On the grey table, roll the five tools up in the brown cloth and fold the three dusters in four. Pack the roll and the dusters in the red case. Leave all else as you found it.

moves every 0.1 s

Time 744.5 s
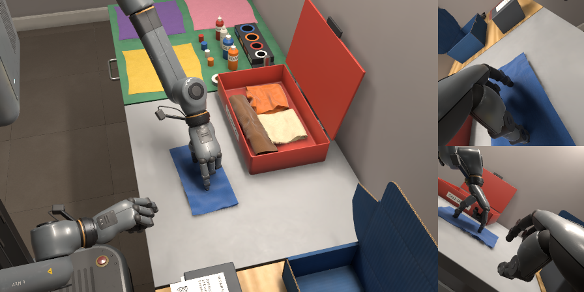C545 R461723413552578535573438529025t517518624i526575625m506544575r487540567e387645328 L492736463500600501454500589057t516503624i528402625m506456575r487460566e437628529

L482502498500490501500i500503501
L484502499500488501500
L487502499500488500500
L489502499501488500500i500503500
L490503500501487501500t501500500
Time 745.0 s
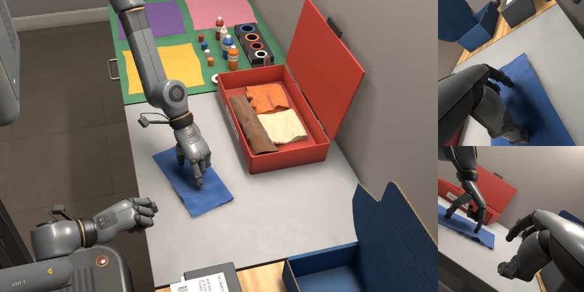C545 R461723413552578535573438529025t517518624i526575625m506544575r487540567e387645328 L485736462500600500436500576057t517503624i528404625m506456575r487460566e434628534

L492503500500487501500
L493502501500487500500t501501500
L493502501501487500500i500503501
L494502501501488500500
L494503501500487501500
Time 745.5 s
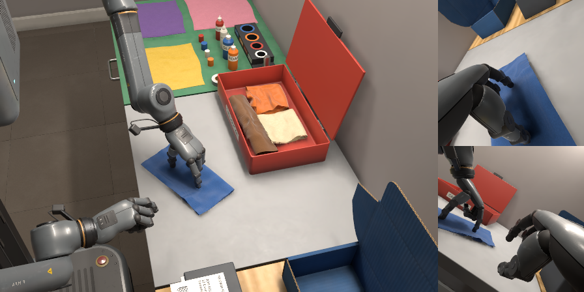C545 R461723413552578535573438529025t517518624i526575625m506544575r487540567e387645328 L482736462500600500419500559058t517504623i528404625m506456575r487460566e430631537

L494503501500487501500
L495502501501487500500
L496502501501487500500
L496503501501487501500t500499500
L496503501500487501500
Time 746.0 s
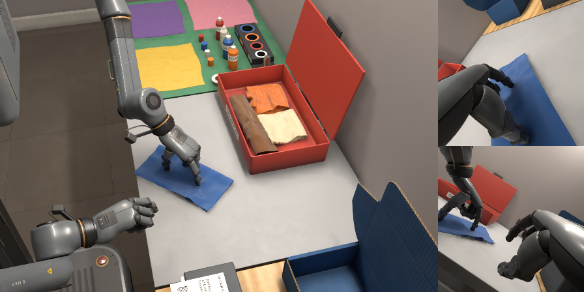C545 R461722413552578535573438529025t517518624i526575625m506544575r487540567e387645328 L480736462500600500408500538057t517504623i528404625m506456575r487460566e427635538

L496502502500487501500
L496502502501487501500i500502500
L497503501501487500500
L496502501501487500500
L495502501501487501500
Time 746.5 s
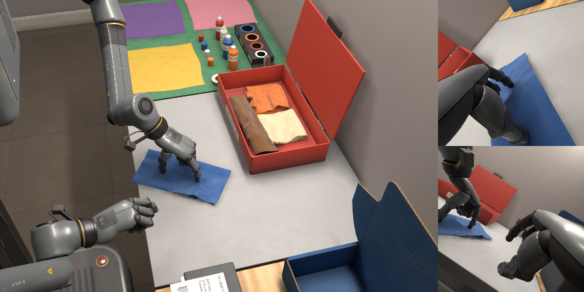C545 R461723413552578535573438529025t517518624i526575625m506544575r487540567e387645328 L478736462500600500401500515056t517503623i528405625m506456575r487460566e425640537

L495502500500487501500
L495502500500487501500
L495502500500487501500t500501500i500501500
L495503501501487500500
L495503500501487500500
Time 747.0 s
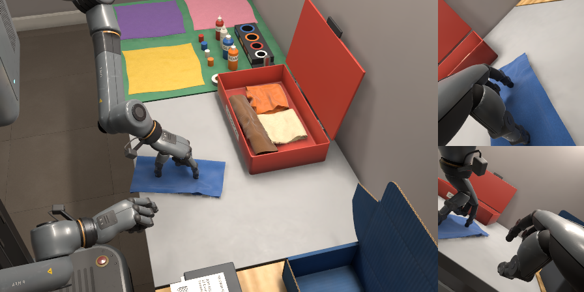C545 R461722413552578535573438529025t517518624i526575625m506544575r487540567e387645328 L476736462500600500400500491058t517504623i528404625m506456575r487460566e422645535

L495502500500487501500
L495502500500487501500
L495502500500487501500t500499500
L495502500500488501500
L495502500501490501500
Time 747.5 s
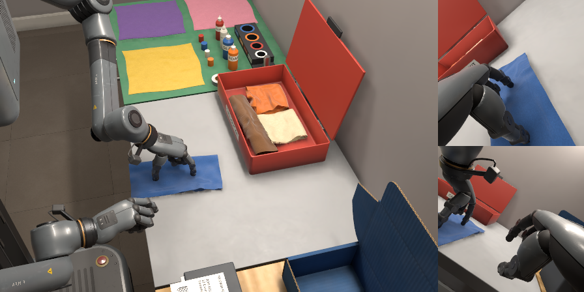C545 R461723413552578535573438529025t517518624i526575625m506544575r487540567e387645328 L474736462500600499405500468057t517503623i528404625m506456575r487460566e420651532

L496503500501493501500
L498503500500495500500
Li500502501
L499502501
hold
Lt501500501
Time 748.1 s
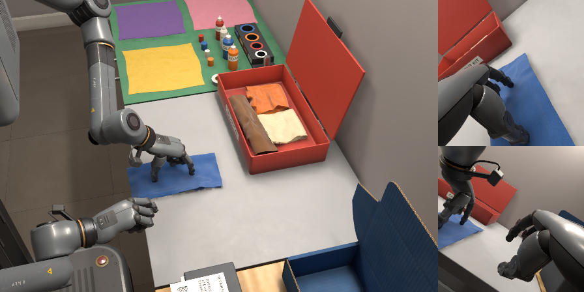C545 R461723413552578535573438529025t517518624i526575625m506544575r487540567e387645328 L473736461501600499407500463057t516503623i528404625m506456575r487460566e419653530

hold
Lt501497500i500503500
R499500501 L499500501t500491500i499507500
R498501502501500500500 L499496501t500490500i499511500
R496501505502500499500 L498489501t500490500i499511500
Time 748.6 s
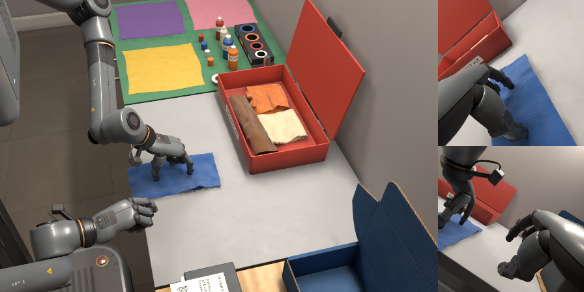C545 R461723414552578535573438529025t517518624i526575625m506544575r487540567e387646329 L473735462500600499407500463046t517496624i527411625m506456575r487460566e419652531

R494502507502501498500 L496482501500501498500t500491500i499510500
R492503509503500498500 L492480504498502494500t500491500i499510500e496492515
R490504511504499497500 L487481507497504489500t500492500i500504500e490491520
R491503512504499497500 L482484508496505487500t500503500e484493522
R491504512504499497500 L479488508496505487500t500500499i500505499m500500499r500500499e481496520
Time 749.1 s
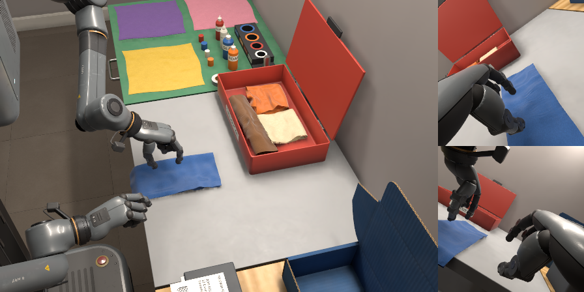C545 R456724419555573540570433525025t517518624i526575625m506544575r487540567e387649331 L468725464514599495406512468030t517486624i526422625m506456575r487460566e414649539

R490505511505499497500 L479494507497505486500t500501500i500503500m500500501r500500501e482499515
R490506510505499496500 L480499505497504486500t500496500m500500501e484502510
R491506510504499496500 L481502503498504486500i500502500r500500501e486505506
R491506510504499496500 L481503502499504486500t500493499i499506499m500500498r500500498e487507503
R490507510504499495500 L481503501499504486500t500499500i500500499m500500499r500500499e488507500
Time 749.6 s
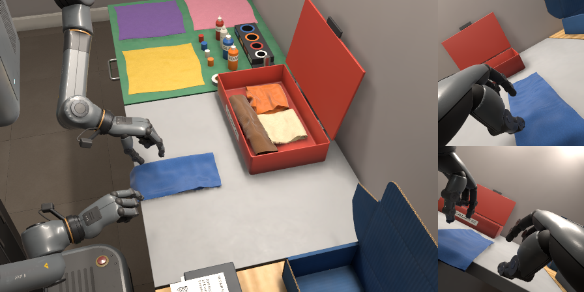C545 R451727425560565547565426520025t517518624i526575625m506544575r487540567e387655336 L458724466539591489410536474025t517483624i526428625m506456575r487460567e406650545

R490508510504500495500e507512510 L481503502499503486500t500499500i500497500e490507499
R491508511504500495500 L481503501499503485500t500501500m500500501r500500501
R492508510503499496500 L482503500499504485500
R492509510503499496500e507511512 L482504500499504486500
R492509511502499495500e511513513 L482505500499503486500
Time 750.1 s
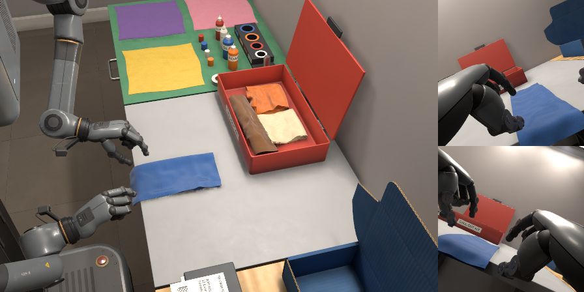C545 R446731431565556552557419515025t517518624i526575625m506544575r487540567e390662342 L448725466562577485422559480025t517482624i526425625m506456575r487460567e400655543

R492510512502499495500e509513514 L482507499500503486500
R493510511502499495500e509513515 L482509498501503486500e487516488
R494510510502499495500e512512516 L482513498502502486500e479520484
R495511509502499496500 L481519498502501486500e475523480
R498512507501499497500 L483523497502501486500e477524475
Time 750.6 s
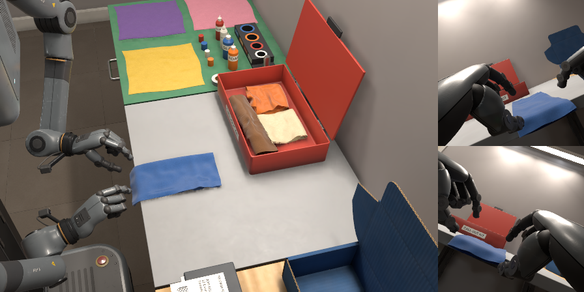C545 R443736437569547556549414512025t517518624i526575625m506544575r487540567e396669351 L438730465580558483440579484025t517482623i526425625m506456575r487460567e392665535

R501512505501499497500 L488525498503501487500e483522471
R504510505 L497523500502501490500
R506509504500500499500e509506510 L505519501501500494500
R505506502e510504507 L507513502501500497500
R503503501e508502504 L505508502501500499500
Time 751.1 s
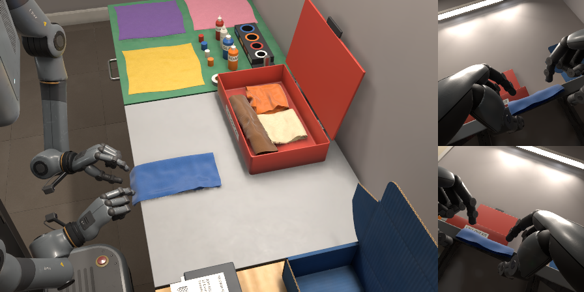C545 R445741439570544557545412512025t517518624i526575625m506544575r487540567e400672357 L437741465589543484454588488025t517482623i526425625m506456575r487460567e387673522

L502504501
hold
hold
hold
R502501501 L502500500
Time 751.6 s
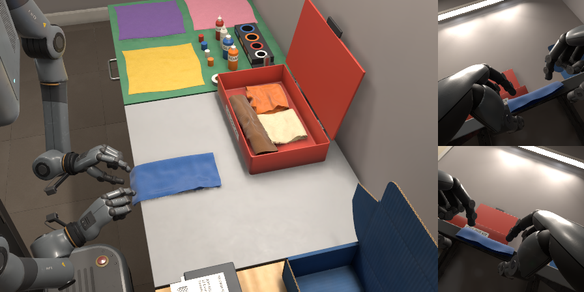C545 R445742439570544556546412512025t517518624i526575625m506544575r487540567e401673358 L438742465589544484454588488025t517482623i526425625m506456575r487460567e387673521

R503501501 L503500500
R505500502 L505501501
R508500503 L508501501
R510501504 L510500501
R511501503 L511500502
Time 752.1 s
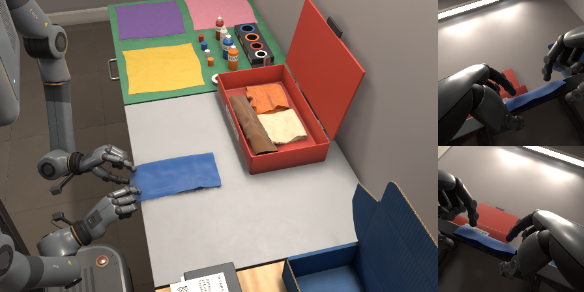C545 R449742441570544556546412512025t517518624i526575625m506544575r487540567e402673359 L442742466589544484454588488025t517482623i526425625m506456575r487460567e388673521

R510500503 L511500503
R509499502 L509500502
R506500502 L506500502
R503500501 L504500501
hold
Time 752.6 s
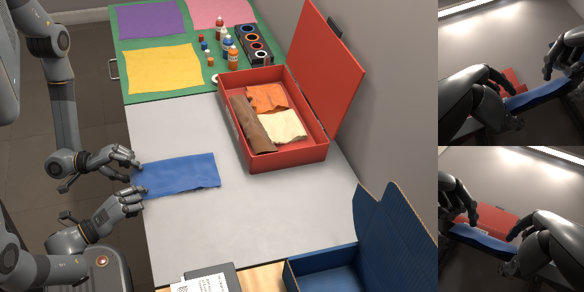C545 R452742442570544556546412512025t517518624i526575625m506544575r487540567e405673360 L446742467589544484454588488025t517482623i526425625m506456575r487460567e390672521

hold
R500500500
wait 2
R500498500 L499498500
R499496500 L499496500
R498496500 L499496500
R498496499 L498496500
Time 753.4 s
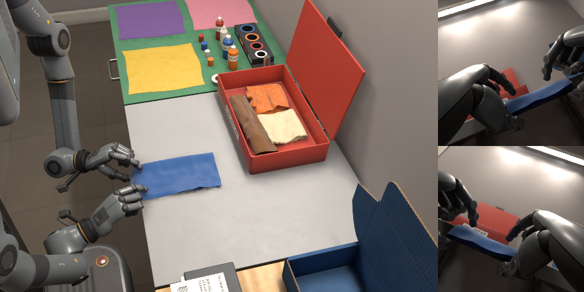C545 R452741442570544556546412512025t517518624i526575625m506544575r487540567e404673359 L445741467588544484454588488025t517482623i526425625m506456575r487460567e390672522

R498495499 L498495499
R497495499 L498495499
R497495499 L497495499
R498495500 L497495500
R499496500 L498495500
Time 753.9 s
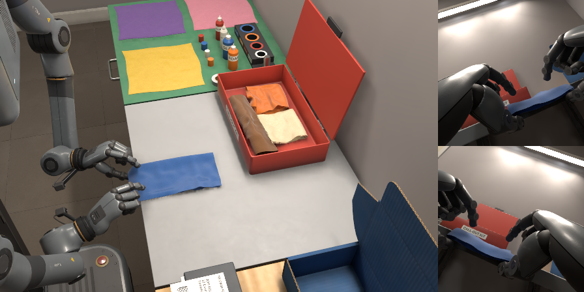C545 R451738441570544556546412512025t517518624i526575625m506544575r487540567e403672356 L444738467588544484454588488025t517482623i526425625m506456575r487460567e390671524

R499496500 L499496499
R500495499 L500496499
R500495500 L501495500
hold
hold
